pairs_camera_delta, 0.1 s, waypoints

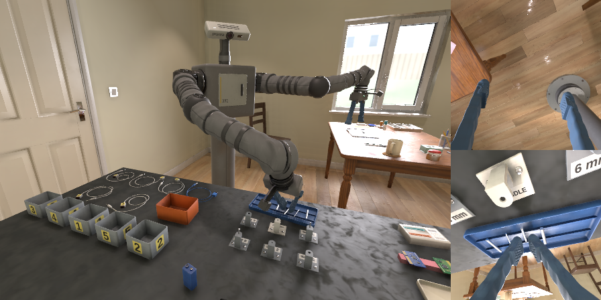R 203 182 674, 30 66 68, -83 -17 54, 10. L 741 -165 1181, 0 95 30, -84 17 -51, 124. Camera 407, 0 -95 -30

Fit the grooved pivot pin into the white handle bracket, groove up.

R: position x=-12 y=+11 z=-15 rotation rx=+0.1 ry=+0.6 rz=-0.1 | L: position x=+0 y=+0 z=+0
